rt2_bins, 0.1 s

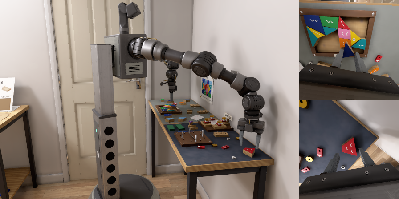R 391 -778 53, 0 -1 -100, 50 -86 0, 61. L 470 86 85, 1 0 -100, 49 87 0, 34. Base. Camera -476 -1504 527, 41 88 -23, 90 -43 -1

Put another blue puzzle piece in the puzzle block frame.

0 128 128 128 128 128 128 114 123 130 128 128 128 142 189 128 128 128
